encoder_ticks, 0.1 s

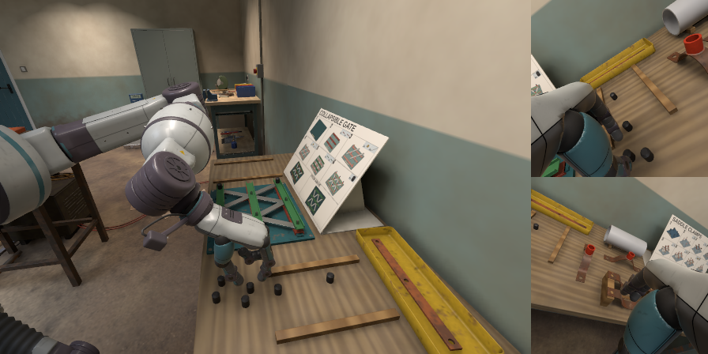R joints 139 58 -76 130 75 -93 71, 629 -171 172, 0 0 -100, 100 0 0, 119, tips 21 -14 152, 30 130 154, 6 130 155. L joints -35 135 74 123 58 -86 99, 727 139 36, 7 2 -100, -94 -33 -7, 13, tips 21 -35 153, 23 -82 155, 8 -54 93. Torso joints 269. Camera 826 -196 424, -16 89 -43, 99 17 -2
3627,2705,1182,3532,2905,992,2852,119,21,-14,152,30,130,154,6,130,155,1650,3579,2891,3443,2711,1072,3175,13,21,-35,153,23,-82,155,8,-54,93,269

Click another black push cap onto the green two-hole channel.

3627,2705,1182,3531,2905,992,2852,119,21,-14,152,30,130,154,6,130,155,1641,3582,2880,3448,2696,1077,3188,7,21,-38,153,23,-77,155,8,-54,92,269
